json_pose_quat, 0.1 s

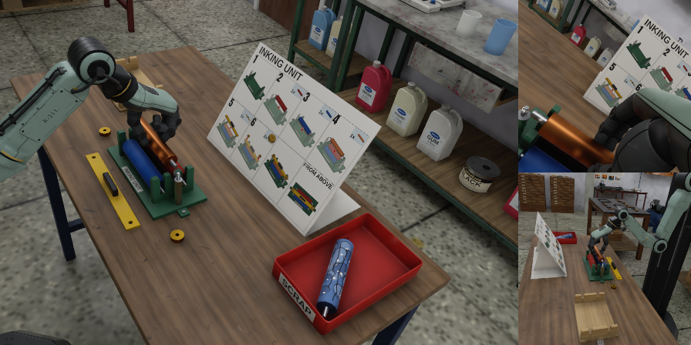R 431 -349 121, 0 -1 -100, 70 -72 0, 26, tips 21 33 148, 31 78 149, 12 78 150, -14 52 68. Camera -377 -648 776, 75 4 -66, 16 -98 12
{"arm": {"position": [0.431, -0.349, 0.121], "rotation": [0.004, 0.926, 0.377, -0.003], "gripper": 0.026, "thumb": [0.021, 0.033, 0.148], "index": [0.031, 0.078, 0.149], "middle": [0.012, 0.078, 0.150], "ring": [-0.014, 0.052, 0.068]}}

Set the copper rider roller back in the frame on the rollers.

{"arm": {"position": [0.431, -0.350, 0.121], "rotation": [0.004, 0.926, 0.376, -0.003], "gripper": 0.011, "thumb": [0.028, 0.084, 0.122], "index": [0.028, 0.053, 0.140], "middle": [0.007, 0.051, 0.137], "ring": [-0.014, 0.051, 0.068]}}
